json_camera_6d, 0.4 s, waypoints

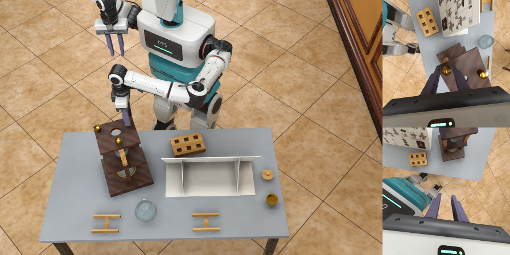R -322 -327 1725, 2 62 79, -100 3 1, 32. L -269 -39 1685, 2 62 79, 2 79 -62, 42. Base. Camera 1655, -2 -62 -79
{"right": {"position": [-0.322, -0.327, 1.725], "rotation": [0.016, 0.787, -0.617, -1.000, 0.025, 0.007], "gripper": 0.032}, "left": {"position": [-0.269, -0.039, 1.685], "rotation": [0.999, -0.032, -0.005, 0.022, 0.786, -0.618], "gripper": 0.042}, "base": [0.000, 0.000, 0.000]}

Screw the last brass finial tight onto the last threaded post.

{"right": {"position": [-0.322, -0.327, 1.725], "rotation": [0.016, 0.787, -0.617, -1.000, 0.025, 0.007], "gripper": 0.032}, "left": {"position": [-0.269, -0.036, 1.688], "rotation": [0.715, -0.561, 0.417, 0.699, 0.552, -0.455], "gripper": 0.040}, "base": [0.000, 0.000, 0.000]}
